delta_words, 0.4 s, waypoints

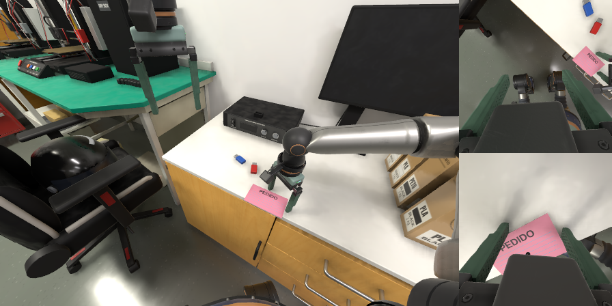R 163 455 298, 2 100 0, 43 0 -90, 80. L -117 155 334, 0 100 0, 97 0 25, 80. Camera 468, 0 66 75, 100 0 0

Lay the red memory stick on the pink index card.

R left 16 up 27 away 32 ccw 11 L right 0
